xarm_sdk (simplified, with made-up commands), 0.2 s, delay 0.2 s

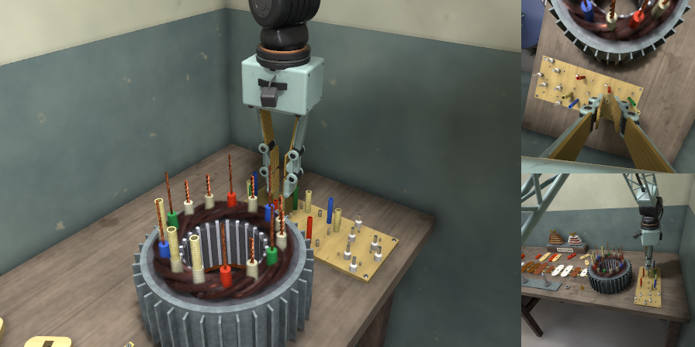R 885 -270 98, 0 0 -100, 98 18 0, 21. Camera 467 335 565, 52 -67 -52, -79 -61 -1
arm.set_servo_cartesian([885.0, -269.7, 98.2, 180.0, 0.0, 100.1])
arm.set_gripper_position(102)

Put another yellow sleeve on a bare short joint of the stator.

arm.set_servo_cartesian([884.8, -269.6, 76.4, 180.0, 0.0, 100.1])
